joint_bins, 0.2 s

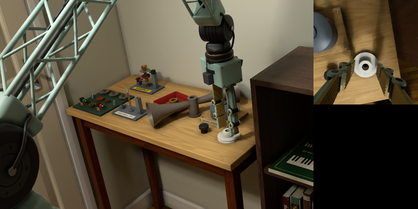R joints -11 57 89 0 34 -149, 880 166 54, 0 0 -100, -34 -94 0, 60. Torso joints 221. Camera -179 -688 794, 60 68 -42, 68 -71 -17

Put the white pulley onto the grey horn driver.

128 131 127 128 126 128 87 128
